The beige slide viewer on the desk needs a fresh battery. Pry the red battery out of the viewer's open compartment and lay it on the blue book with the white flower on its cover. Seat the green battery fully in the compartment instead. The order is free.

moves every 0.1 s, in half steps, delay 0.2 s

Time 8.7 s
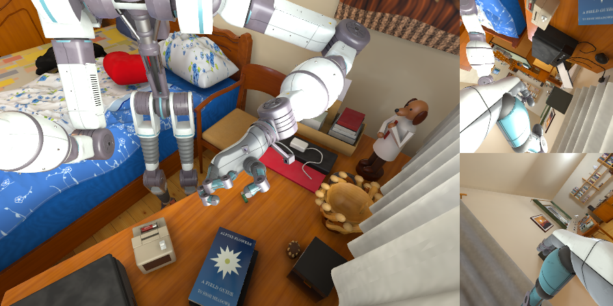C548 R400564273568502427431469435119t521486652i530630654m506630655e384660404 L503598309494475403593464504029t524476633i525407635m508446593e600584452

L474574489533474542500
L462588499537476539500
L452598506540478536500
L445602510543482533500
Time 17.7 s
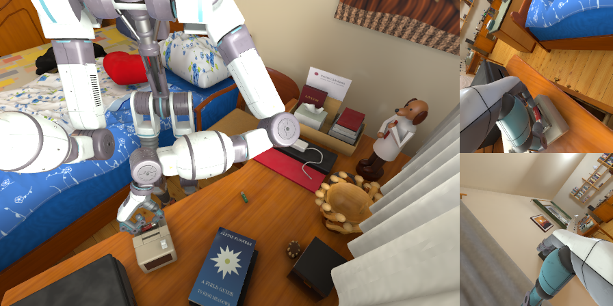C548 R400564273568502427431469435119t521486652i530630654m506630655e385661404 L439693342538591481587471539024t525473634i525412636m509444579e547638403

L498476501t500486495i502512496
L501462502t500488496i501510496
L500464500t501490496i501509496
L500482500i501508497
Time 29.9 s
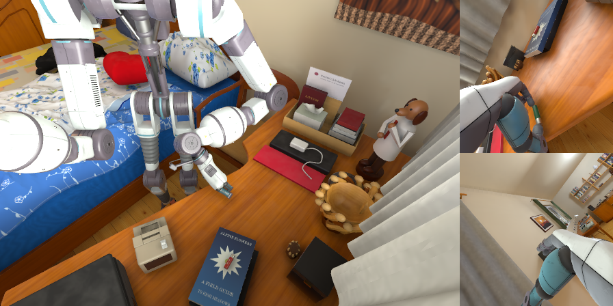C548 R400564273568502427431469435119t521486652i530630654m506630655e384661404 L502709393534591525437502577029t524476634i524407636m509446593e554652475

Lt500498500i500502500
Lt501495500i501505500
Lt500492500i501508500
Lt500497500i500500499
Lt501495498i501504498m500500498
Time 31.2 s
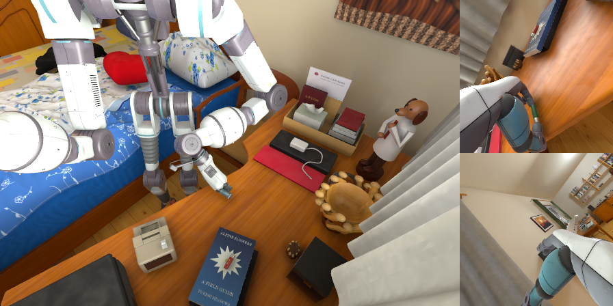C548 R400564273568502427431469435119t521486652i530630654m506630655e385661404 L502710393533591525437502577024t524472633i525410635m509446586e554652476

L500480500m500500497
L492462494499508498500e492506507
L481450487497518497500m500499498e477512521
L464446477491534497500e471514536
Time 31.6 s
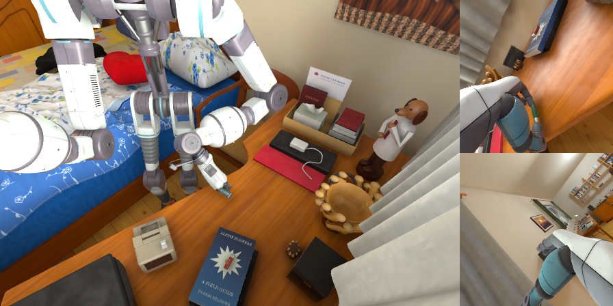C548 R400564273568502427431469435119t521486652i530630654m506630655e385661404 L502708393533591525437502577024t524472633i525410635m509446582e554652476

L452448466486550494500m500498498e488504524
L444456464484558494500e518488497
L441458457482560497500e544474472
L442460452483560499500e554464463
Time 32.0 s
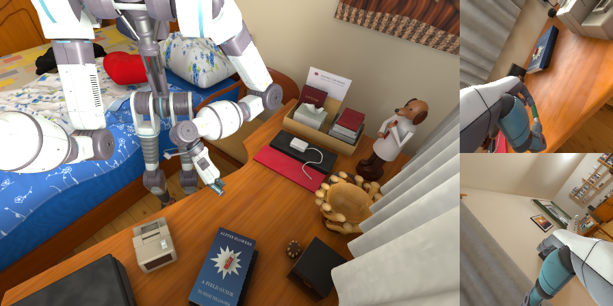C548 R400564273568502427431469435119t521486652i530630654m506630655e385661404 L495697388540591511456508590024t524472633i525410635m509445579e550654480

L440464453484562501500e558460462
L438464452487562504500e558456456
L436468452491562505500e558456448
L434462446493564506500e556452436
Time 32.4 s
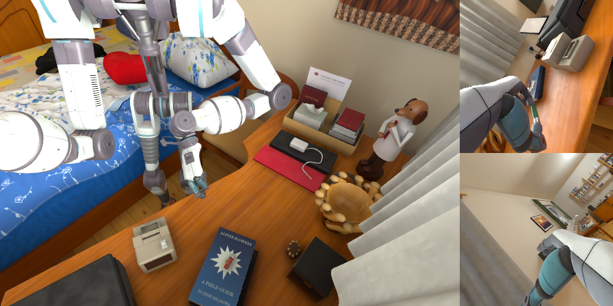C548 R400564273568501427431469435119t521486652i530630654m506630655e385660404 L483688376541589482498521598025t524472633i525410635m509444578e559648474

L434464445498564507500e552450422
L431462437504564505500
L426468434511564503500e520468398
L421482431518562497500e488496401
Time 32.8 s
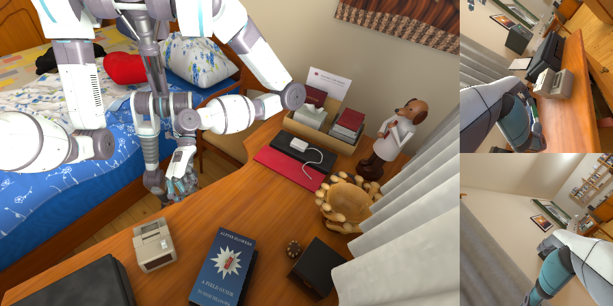C548 R400565273568502427431469435119t521486652i530630654m506630655e385661404 L468680365527589462540526588025t524472633i525410635m509444578e569640460

L419498430521560492500e459518404
L421514431520556490500e449518396
L431532441519548488500e453504391
L452548458516534489500
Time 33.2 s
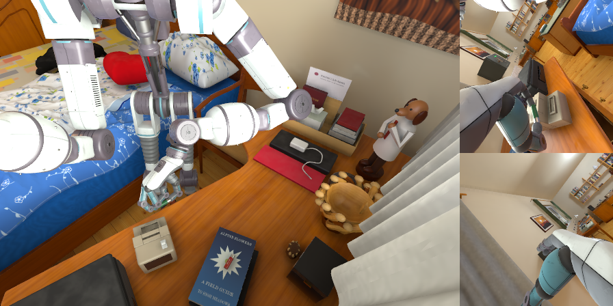C548 R400564273568502427431469435119t521486652i530630654m506630655e385661404 L452677351513592462576515564025t524472633i525410635m509444578e567639439

L472554475510522493500
L489548491
R501498504 L498532499
L501516502
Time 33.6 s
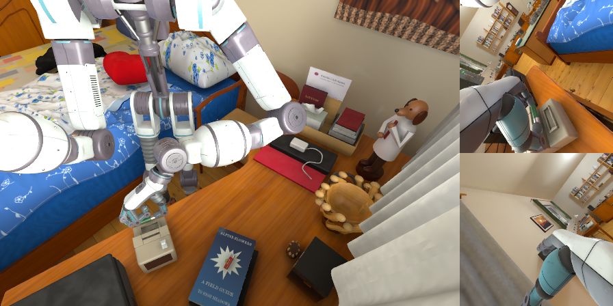C548 R400565273568502427431469435119t521486652i530630654m506630655e385661404 L440686342512594469591502542025t524472633i525410635m509444578e558641422

L500506500500500500500
hold
hold
hold
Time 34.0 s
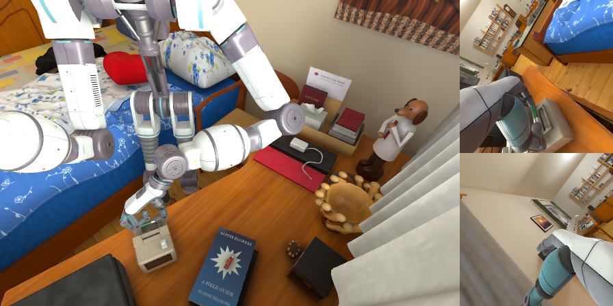C548 R400564273568502427431469435119t521486652i530630654m506630655e385661404 L440690342512594469591502541025t524472633i525410635m509444578e558641423

hold
L502502499
L503506495500502500500
L502508493
L503510495
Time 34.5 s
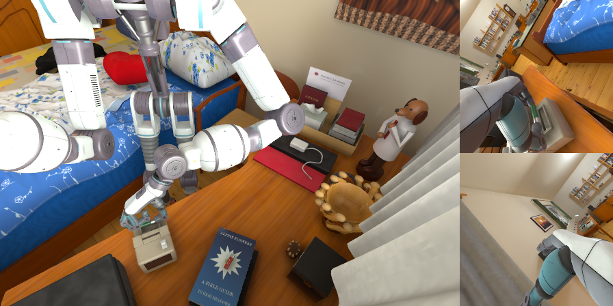C548 R400564273568502427431469435119t521486652i530630654m506630655e385661404 L440690342512594469591502541025t524472633i525410635m509444578e558641423

L502512499
L500512500
L500510500
L500512500
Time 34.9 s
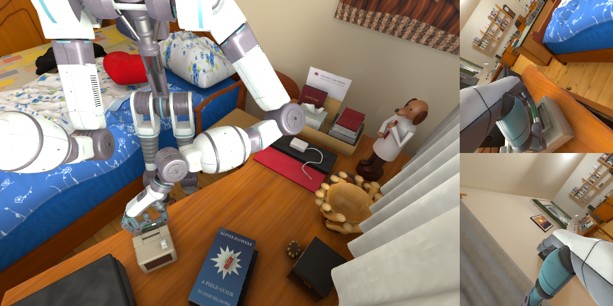C548 R400564273568502427431469435119t521486652i530630654m506630655e385661404 L441692341512594469591502540025t524472633i525410635m509444578e558641423

L500512500
L500512500
L500510500
L500514500
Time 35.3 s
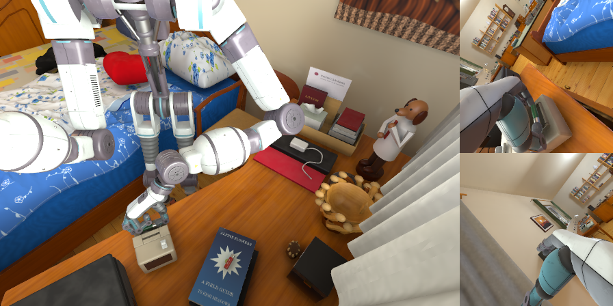C548 R400564273568502427431469435119t521486652i530630654m506630655e385661404 L441695341512594469591502540025t524472633i525410635m509444578e557642423

L500518500
L500500500
hold
hold
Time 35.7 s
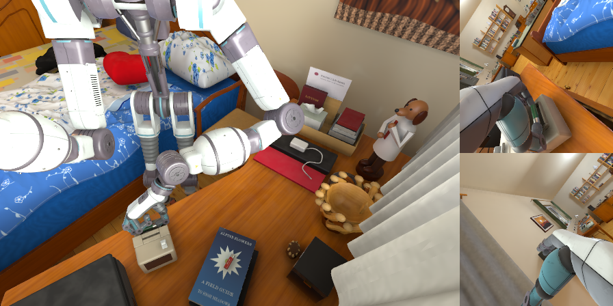C548 R400564274568502427431469435119t521486652i530630654m506630655e385661404 L440695341511594469591503541025t523473633i525410634m509444578e557642424

hold
hold
hold
Lt501490498i501509498
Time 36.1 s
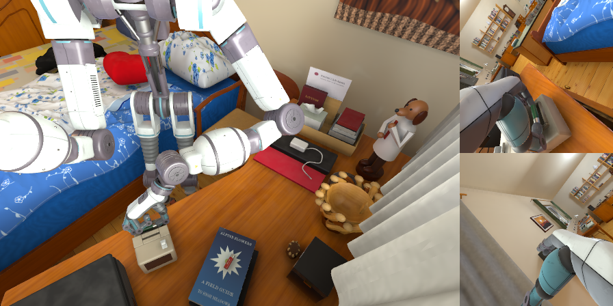C548 R400564273568502427431469435119t521486652i530630654m506630655e385661404 L441695341511594469591502541025t524473633i525410634m509444578e557642423

Lt500497499i500503499
Lt500501500i500499500
hold
Lt500501500
Lt500501500i500499500
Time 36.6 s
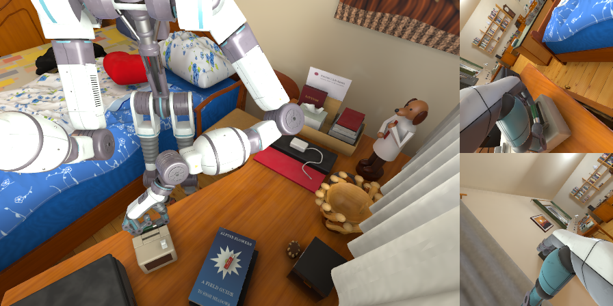C548 R400564273568502427431469435119t521486652i530630654m506630655e385661404 L441695341511594469591502541027t524474633i525409635m509444578e557642423

L500498500502502501500t500501500
L500482500509502503500t500501500
L499468498516502506500
L501474496521500506500i500501500
L499492498519500507500m500501506
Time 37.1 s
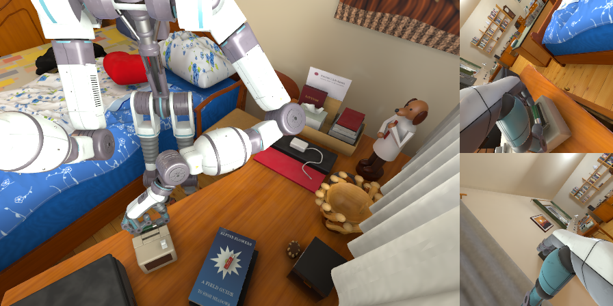C548 R400564273568502427431469435119t521486652i530630654m506630655e385661404 L440693341510596473592502540029t523475633i525408635m509444578e558641422

L500500500512500505500m500502509
Lm500501510
L500500500m500500507
Lt501498500i500502501m500500506
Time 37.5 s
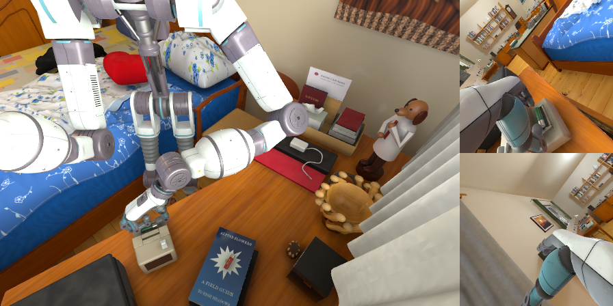C548 R400564273568502427431469435119t521486652i530630654m506630655e385661404 L440691341506598483592501540028t523475633i525408635m509446585e559638418

Lt501495500i501505501
hold
Lt500496500i501505500
Lt500497500i501505500
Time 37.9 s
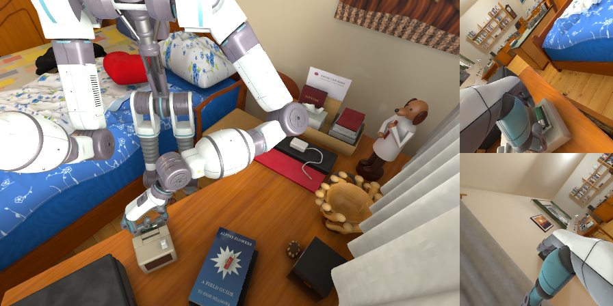C548 R400564273568502427431469435119t521486652i530630654m506630655e385661404 L440691341506598483592501540023t524472633i525412635m509446592e559638418

Li500504500
Lt500498500
Lt500498500
Lt500501499i500502499
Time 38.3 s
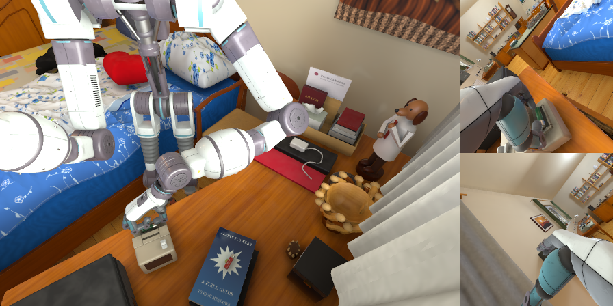C548 R400564273568502427431469435119t521486652i530630654m506630655e385661404 L440691341506598483592501540016t524468633i526417635m509446593e559638418

Lt500497499i501505498m500500498
Lt500498500i500501500m500500501
Lt500498500i500502500m500500499
Lt500500501i500497501m500500501
hold
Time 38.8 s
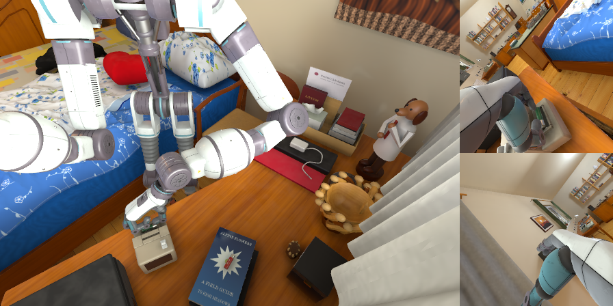C548 R400564273568502427431469435119t521486652i530630654m506630655e385661404 L440691341506598483592501540012t525466633i526420635m509446592e559638418

hold
hold
L498504499
L498508499
L498512501
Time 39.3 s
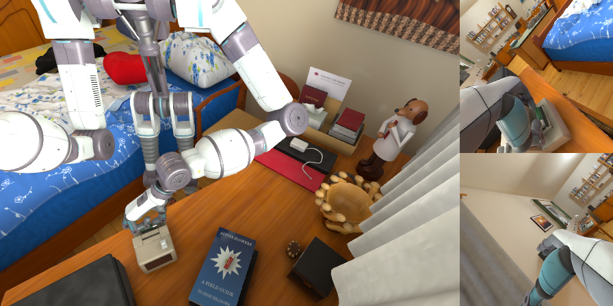C548 R400564273568502427431469435119t521486652i530630654m506630655e385661404 L440691341506598483592501540014t525466634i526418635m509446593e559638418

L500512500
L500512500
L502516499
L502518499i499500501
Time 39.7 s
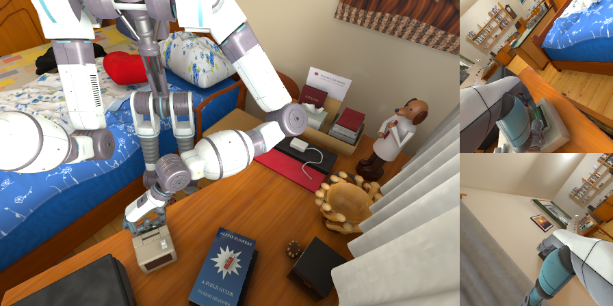C548 R400564273568502427431469435119t521486652i530630654m506630655e385661404 L440693341506598483592501540014t524466633i526418635m509446593e558639418

L502520499t499500500
L504522499
L504522499i499499501
L506524498
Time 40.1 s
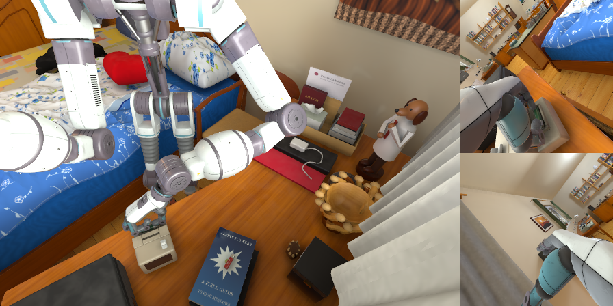C548 R400564274568502427431469435119t521486652i530630654m506630655e385661404 L439694341506598483592502540013t524465633i526419634m509446593e558639418

L504526499t500501502i499498502
L499502498500500500500
L501502498i499498503
hold
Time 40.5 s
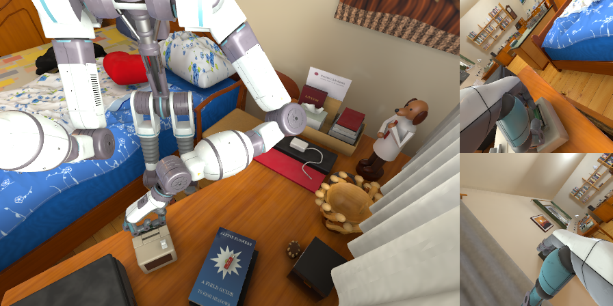C548 R400564274568502427431469435119t521486652i530630654m506630655e385661404 L439695341505598483592502540012t524465632i526418634m509446593e558639419

R500496500
hold
hold
L502506499502500499500
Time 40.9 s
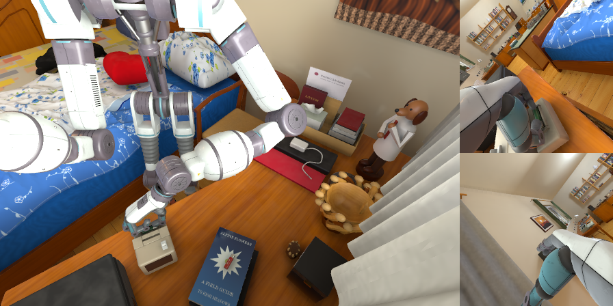C548 R400564273568502427431469435119t521486652i530630654m506630655e385661404 L439694341505598483592502540013t524466633i526418636m509446593e558639418

Lt501501501
hold
hold
hold
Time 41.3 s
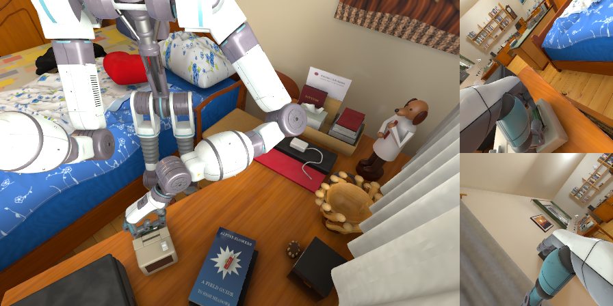C548 R400564273568502427431469435119t521486652i530630654m506630655e385661404 L439694340505598483592502540014t524466634i525417636m509446593e558639418

hold
Li500500499
Lt501501500
hold
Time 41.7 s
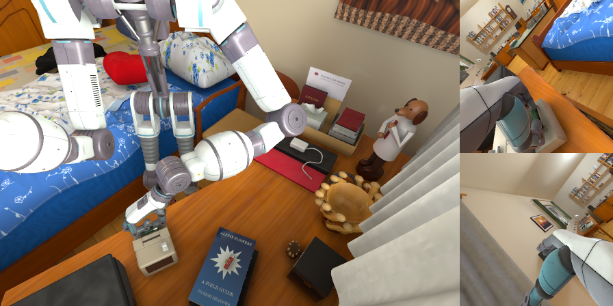C548 R400564273568502427431469435119t521486652i530630654m506630655e385661404 L440694340505598483592502540014t524466634i525417636m509446593e558639418

hold
L502502501i500501500
L502496501
L502486501
L499468504
L497452509t499502500i500498500
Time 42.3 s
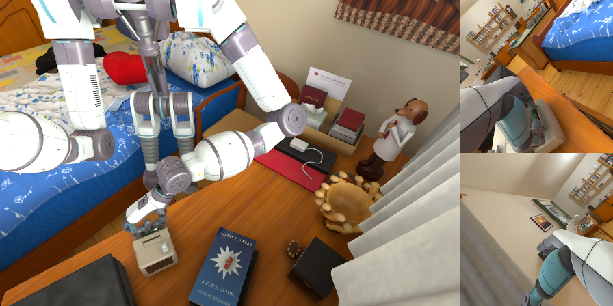C548 R400564273568502427431469435119t521486652i530630654m506630655e385661404 L440694341505598483592502540014t525466633i526418635m509446593e558639418

L493436519t499505500i499495500
L493426525t499509501i499491499
L491422528t499510503i498490503
L491426528t496510509i497489509
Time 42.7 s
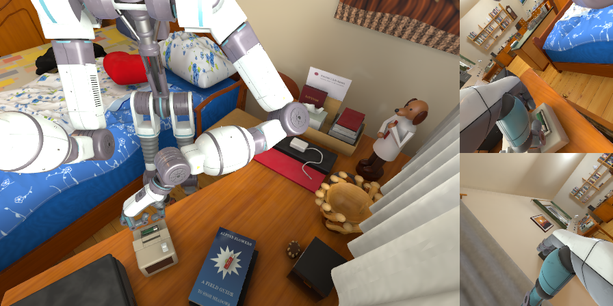C548 R400564273568502427431469435119t521486652i530630654m506630655e385661404 L439685343505598483592502540017t524468634i525416635m509446593e559637417

L492444523t496510513i497490514
L496464516t499510515i498491514
L498484507
hold
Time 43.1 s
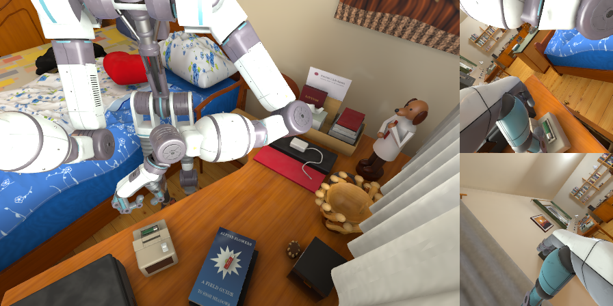C548 R400564273568502427431469435119t521486652i530630654m506630655e385661404 L438670348505598483592502540037t521481642i522402645m509446593e561634415

L500500500t500501501
L500500500t499500500
hold
hold
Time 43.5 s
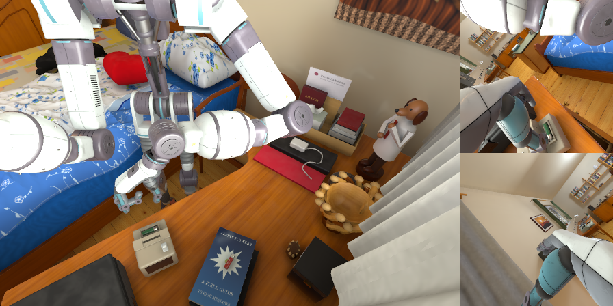C548 R400564273568502427431469435119t521486652i530630654m506630655e385661404 L437667349505598483592502540046t522488653i521396653m509446593e561634414

hold
hold
hold
hold
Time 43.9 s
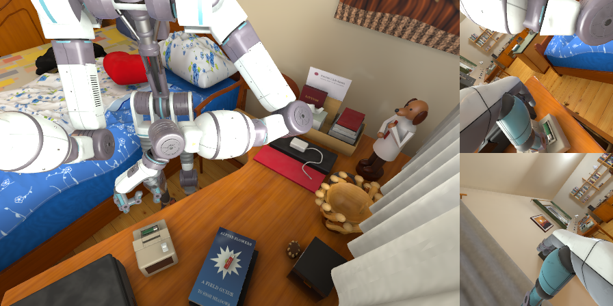C548 R400564273568502427431469435119t521486652i530630654m506630655e385661404 L437667349505598483592502540046t521488652i521397653m509446593e560634414

hold
hold
hold
hold
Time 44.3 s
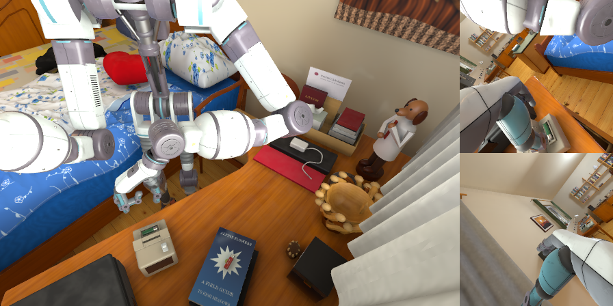C548 R400564273568502427431469435119t521486652i530630654m506630655e385661404 L437667349505598483592502540046t521488652i521397653m509446593e560634414

hold
hold
hold
hold
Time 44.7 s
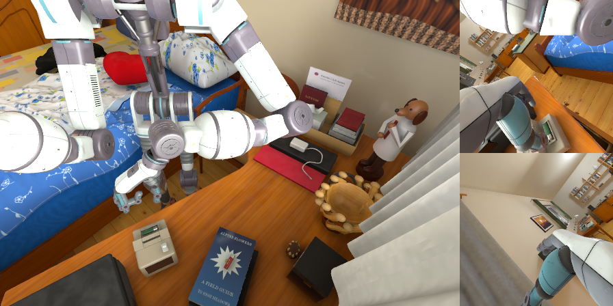C548 R400564273568502427431469435119t521486652i530630654m506630655e385661404 L437667349505598483592502540046t521488652i521397653m509446593e560634414

done
